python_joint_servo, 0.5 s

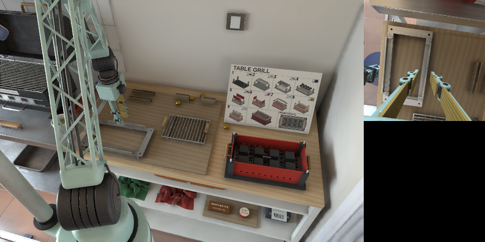R joints -31 38 125 -4 18 -64, 554 313 93, 0 -3 -100, 99 16 0, 42. Torso joints 153. Base. Camera -176 -402 1054, 61 32 -72, 41 -91 -5
arm.servo_j([-0.549, 0.659, 2.184, -0.072, 0.312, -1.115])
arm.gripper.move(0.042)
torso.move(0.153)
base.move(0.000, 0.000, 0.000)

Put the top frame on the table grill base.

arm.servo_j([-0.541, 0.682, 2.191, -0.006, 0.269, -1.181])
